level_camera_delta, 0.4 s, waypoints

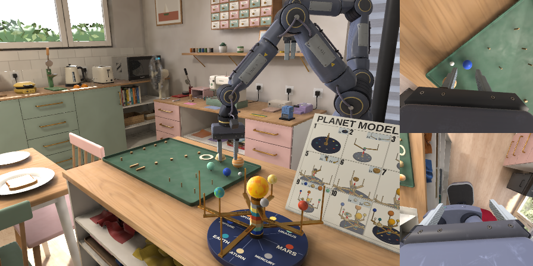R 422 70 1430, 0 100 0, 48 0 88, 110. L 90 391 988, 0 100 0, -100 0 -6, 44. Base. Camera 1317, -1 29 96, 100 3 0

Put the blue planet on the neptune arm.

R500500500 L497556500500501500500 B500500500
